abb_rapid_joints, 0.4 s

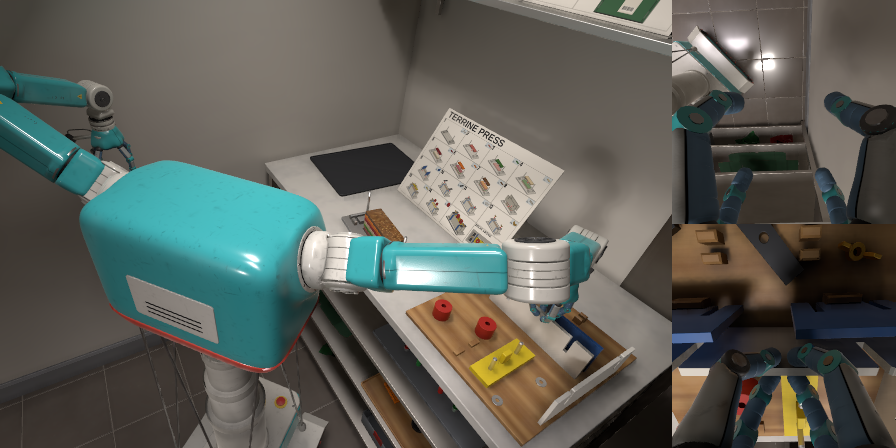R joints 42 113 -69 82 -63 67 -27, 288 -707 101, 1 -1 -100, -100 -8 -1, 13, tips 0 -13 124, 13 0 124, 0 14 124, -13 0 124. L joints 40 135 -50 127 -59 68 103, 250 505 189, 0 0 -100, -7 100 0, 89, tips 0 51 123, 51 0 123, 0 -51 123, -51 0 123. Torso joints 437. Base. Camera -486 -428 831, 74 25 -62, 36 -93 6
T_ROB_R: MoveAbsJ [41.6,113.2,-69.4,82.0,-62.7,67.1,-27.2], vmax, fine, tool0;
T_ROB_R: g_MoveTo 13.0;
T_ROB_R: Set_thumb [0.0,-12.8,124.0];
T_ROB_R: Set_index [13.2,0.0,123.7];
T_ROB_R: Set_middle [0.0,13.6,123.8];
T_ROB_R: Set_ring [-13.5,0.0,123.8];
T_ROB_L: MoveAbsJ [40.1,134.8,-49.9,126.9,-59.2,67.8,103.3], vmax, fine, tool0;
T_ROB_L: g_MoveTo 89.3;
T_ROB_L: Set_thumb [0.0,51.4,123.0];
T_ROB_L: Set_index [50.7,0.0,123.3];
T_ROB_L: Set_middle [0.0,-51.3,123.2];
T_ROB_L: Set_ring [-51.2,0.0,123.2];
Set_torso [437.4];
Set_base [0.0,0.0,0.0];

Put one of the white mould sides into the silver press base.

T_ROB_R: MoveAbsJ [42.2,114.3,-68.3,82.3,-62.7,69.1,-27.0], vmax, fine, tool0;
T_ROB_R: g_MoveTo 0.0;
T_ROB_R: Set_thumb [0.0,-3.2,118.4];
T_ROB_R: Set_index [-0.9,0.0,115.5];
T_ROB_R: Set_middle [0.0,-0.6,116.3];
T_ROB_R: Set_ring [0.2,0.0,116.3];
T_ROB_L: MoveAbsJ [40.1,134.9,-50.0,126.9,-59.2,67.7,103.2], vmax, fine, tool0;
T_ROB_L: g_MoveTo 89.7;
T_ROB_L: Set_thumb [0.0,51.8,122.9];
T_ROB_L: Set_index [51.8,0.0,123.2];
T_ROB_L: Set_middle [0.0,-51.7,123.1];
T_ROB_L: Set_ring [-51.7,0.0,123.1];
Set_base [-0.1,0.0,0.0];
